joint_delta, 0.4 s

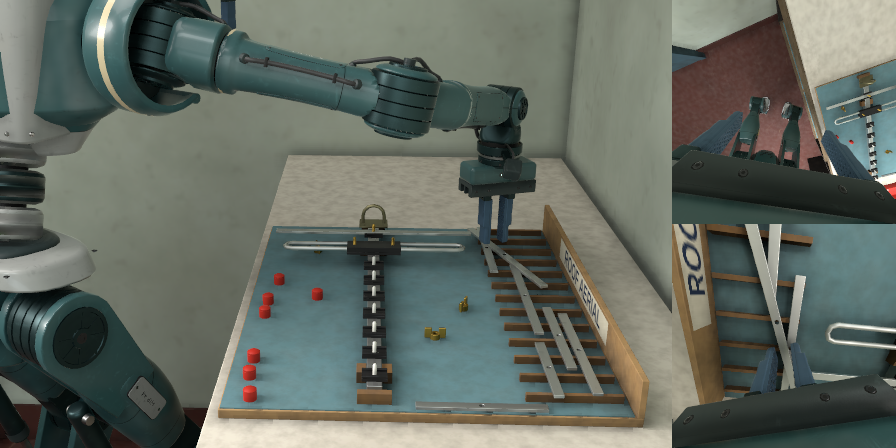R joints 64 65 -74 69 -97 79 131, 478 -506 51, -1 0 -100, -79 61 0, 20. L joints 110 14 -81 101 -68 99 -90, 352 -10 337, 0 0 -100, 0 -100 0, 110. Torso joints 385. Base. Camera -775 -1076 564, 77 54 -34, 57 -82 0

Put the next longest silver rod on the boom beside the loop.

R490495498492499487502500
